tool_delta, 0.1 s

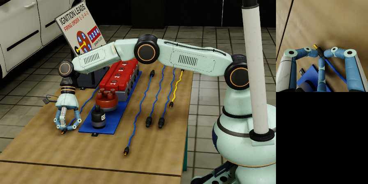R -322 764 1305, -5 82 -58, 6 58 81, 15, tips 0 -19 131, 14 6 132, -11 5 132. Base. Camera 770, -1 42 91, 100 3 0

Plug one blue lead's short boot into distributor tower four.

R499497495500499500485t500503500i495498497m504499497 B500500500
